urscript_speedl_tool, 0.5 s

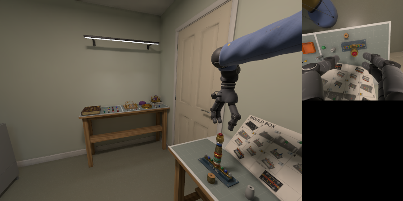R 375 242 578, -1 100 -1, -15 1 99, 67, tips 0 -50 177, 15 39 178, -15 39 178. Base. Head 37 12. Camera 1390, 0 21 98, 100 0 0

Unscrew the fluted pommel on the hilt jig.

speedl(in_tool([-0.006, 0.001, 0.004, 0.00, 0.00, 0.01]), a=5)
rq_move(171)
set_thumb([0.000, 0.020, -0.001])
set_index([0.000, -0.009, -0.001])
set_middle([0.000, -0.009, -0.001])
set_base([0.000, 0.000, 0.000])
set_head([0.00, 0.00])
